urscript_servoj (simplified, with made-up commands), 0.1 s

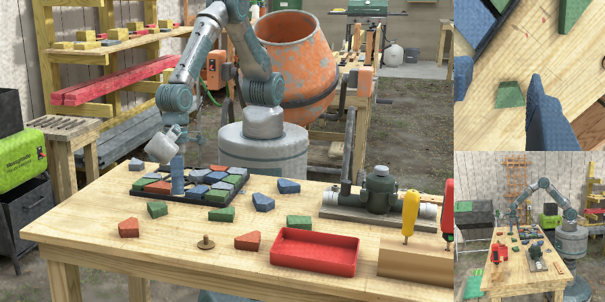R joints 23 35 97 8 41 50, 598 -213 75, 15 3 -99, 97 20 15, 71. Torso joints 132. Base. Camera 1851 46 625, -94 -9 -33, -10 100 -1
servoj([0.3948, 0.6192, 1.6906, 0.1348, 0.7073, 0.8764])
rq_move(53)
set_torso([0.132])
set_base([0.000, 0.000, 0.0000])

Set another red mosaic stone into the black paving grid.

servoj([0.4201, 0.7331, 1.4762, 0.1901, 0.8317, 0.5478])
set_base([0.000, 0.000, -0.0001])
